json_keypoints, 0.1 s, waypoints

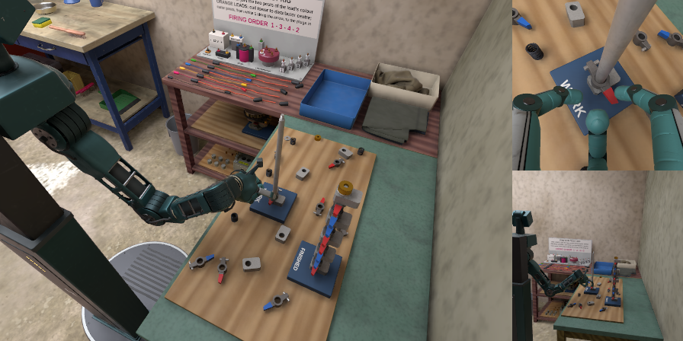R 301 -475 79, 47 -43 -77, -82 -54 -20, 41, tips 0 -30 146, 30 17 153, 19 -11 99. Base. Camera -255 -682 842, 63 27 -73, 40 -91 2
{"arm": {"points": [244.1, -423.6, 172.1, 325.7, -458.1, 85.6, 275.8, -491.1, 73.3], "thumb": [0.0, -30.4, 146.4], "index": [30.0, 17.3, 152.6], "middle": [18.5, -10.7, 98.8]}, "base": [0.0, 0.0, 0.000]}

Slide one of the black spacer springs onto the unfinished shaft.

{"arm": {"points": [264.0, -381.6, 180.2, 343.3, -421.1, 93.7, 292.9, -453.8, 83.9], "thumb": [0.0, -30.3, 146.5], "index": [30.1, 17.0, 152.3], "middle": [18.6, -10.3, 98.8]}}
